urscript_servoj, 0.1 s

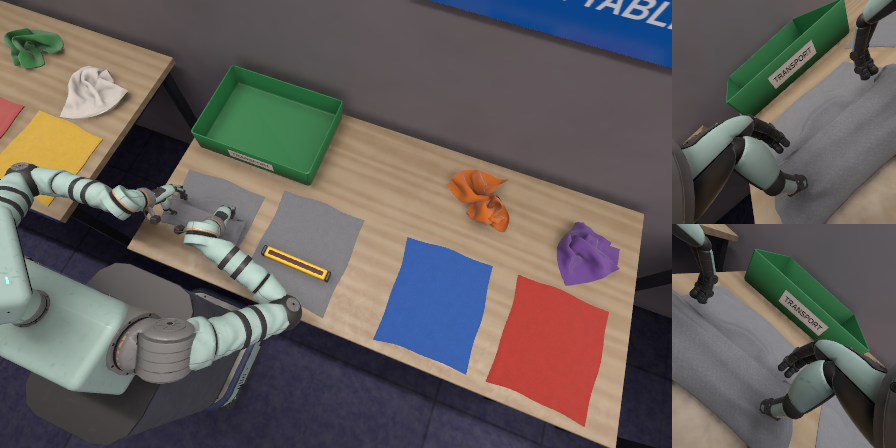R joints 36 37 -49 129 54 -112 109, 405 -85 51, -3 14 -99, 100 0 -3, 42, tips 13 12 105, 18 67 105, 3 67 106. L joints 52 45 -65 128 56 -103 122, 405 76 51, -3 -15 -99, -100 1 3, 42, tips 13 -12 104, 18 -67 105, 3 -67 105. Torso joints 244. Base. Camera 170 -551 1122, 32 13 -94, 38 -93 0
servoj([0.6317, 0.6533, -0.8527, 2.2431, 0.9385, -1.9461, 1.8965]) # right
rq_move(121) # right
set_thumb([0.013, 0.012, 0.105]) # right
set_index([0.018, 0.067, 0.105]) # right
set_middle([0.003, 0.067, 0.106]) # right
servoj([0.9034, 0.7911, -1.1417, 2.2395, 0.9779, -1.8046, 2.1241]) # left
rq_move(121) # left
set_thumb([0.013, -0.012, 0.104]) # left
set_index([0.018, -0.067, 0.105]) # left
set_middle([0.003, -0.067, 0.105]) # left
set_torso([0.244])
set_base([0.000, 0.000, 0.0000])

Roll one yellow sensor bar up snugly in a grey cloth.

servoj([0.6247, 0.6507, -0.8630, 2.2280, 0.9128, -1.9197, 1.8833]) # right
rq_move(138) # right
set_thumb([0.013, 0.013, 0.105]) # right
set_index([0.018, 0.066, 0.105]) # right
set_middle([0.003, 0.066, 0.106]) # right
servoj([0.8909, 0.7892, -1.1495, 2.2294, 0.9526, -1.7859, 2.1139]) # left
rq_move(140) # left
set_thumb([0.013, -0.013, 0.104]) # left
set_index([0.018, -0.066, 0.105]) # left
set_middle([0.003, -0.066, 0.105]) # left
